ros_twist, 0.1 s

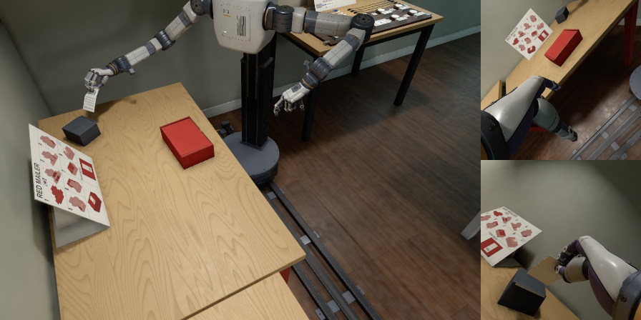R 654 -500 193, 82 -1 -57, 57 -1 82, 0, tips 16 42 123, 21 53 124, 5 53 124, -12 49 121, -28 52 110. L 374 402 197, 0 0 -100, -64 76 0, 96, tips 15 12 123, 23 -102 126, 6 -106 126, -10 -41 66, -21 -39 59. Base. Camera 1479 773 1041, -62 -35 -71, -48 88 -1

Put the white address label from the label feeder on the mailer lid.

right_twist: {linear: {x: 0.000, y: 0.000, z: 0.000}, angular: {x: 0.00, y: 0.00, z: 0.00}}
right_gripper: {position: 0.000}
right_thumb: {thumb_x: 0.000, thumb_y: 0.000, thumb_z: 0.000}
right_index: {index_x: 0.000, index_y: 0.000, index_z: 0.000}
right_middle: {middle_x: 0.000, middle_y: 0.000, middle_z: 0.000}
right_ring: {ring_x: 0.000, ring_y: 0.000, ring_z: 0.000}
right_little: {little_x: 0.000, little_y: 0.000, little_z: 0.000}
left_twist: {linear: {x: 0.000, y: 0.000, z: 0.000}, angular: {x: 0.00, y: 0.00, z: 0.00}}
left_gripper: {position: 0.096}
left_thumb: {thumb_x: 0.000, thumb_y: 0.000, thumb_z: 0.000}
left_index: {index_x: 0.000, index_y: 0.000, index_z: 0.000}
left_middle: {middle_x: 0.000, middle_y: 0.000, middle_z: 0.000}
left_ring: {ring_x: 0.000, ring_y: 0.000, ring_z: 0.000}
left_little: {little_x: 0.000, little_y: 0.000, little_z: 0.000}
cmd_vel: {linear: {x: 0.000, y: 0.000}, angular: {z: 0.00}}
